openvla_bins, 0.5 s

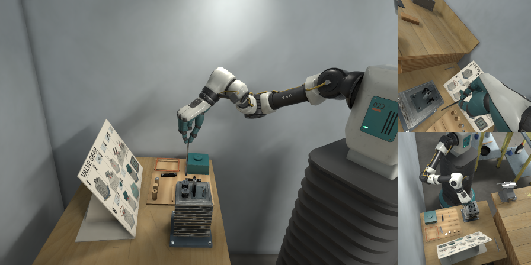R -36 22 818, -15 90 40, -85 9 -52, 0, tips 15 39 124, 16 55 125, 7 45 63, -10 43 56, -22 42 51. Base. Camera 698, 8 -90 -43

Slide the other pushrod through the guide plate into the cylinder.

170 144 95 131 92 110 0 128 128 128 128 128 128 128 128 128 128 128 128 128 128 128 128 128 128
